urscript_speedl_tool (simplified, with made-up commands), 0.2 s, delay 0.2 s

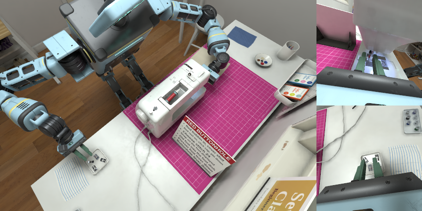R -356 790 110, 45 76 -47, -71 -1 -71, 21. L 183 770 468, -72 18 -67, -68 0 73, 20. Base. Camera 896, -2 91 42, 100 3 0

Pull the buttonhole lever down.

right: speedl(in_tool([0.000, 0.000, 0.000, 0.00, 0.00, 0.00]), a=5)
right: rq_move(207)
left: speedl(in_tool([0.001, -0.001, 0.005, 0.00, 0.00, 0.00]), a=5)
left: rq_move(209)
set_base([0.000, 0.000, 0.00])
